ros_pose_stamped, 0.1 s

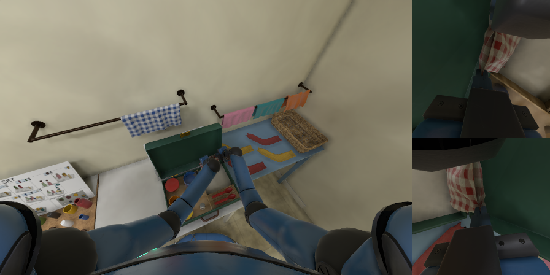R 659 -79 148, 45 37 -81, 68 44 58, 2. L 593 24 159, 52 26 -81, -68 -44 -58, 2. Base. Head 0 50. Camera 152 0 982, 62 0 -78, 0 -100 0
right_pose: {position: {x: 0.6590, y: -0.0792, z: 0.1478}, orientation: {x: 0.446, y: 0.841, z: 0.283, w: 0.117}}
right_gripper: {position: 0.0025}
left_pose: {position: {x: 0.5928, y: 0.0235, z: 0.1587}, orientation: {x: -0.832, y: 0.463, z: -0.175, w: 0.251}}
left_gripper: {position: 0.0024}
base: {forward: 0.0000, left: 0.0000, turn_left: 0.000}
head: {pan: 0.002, tilt: 0.874}

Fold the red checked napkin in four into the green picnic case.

right_pose: {position: {x: 0.6447, y: -0.0851, z: 0.1469}, orientation: {x: 0.464, y: 0.835, z: 0.271, w: 0.119}}
right_gripper: {position: 0.0003}
left_pose: {position: {x: 0.5791, y: 0.0191, z: 0.1567}, orientation: {x: -0.824, y: 0.486, z: -0.171, w: 0.236}}
left_gripper: {position: 0.0000}
base: {forward: -0.0001, left: 0.0000, turn_left: 0.000}
head: {pan: -0.001, tilt: 0.874}
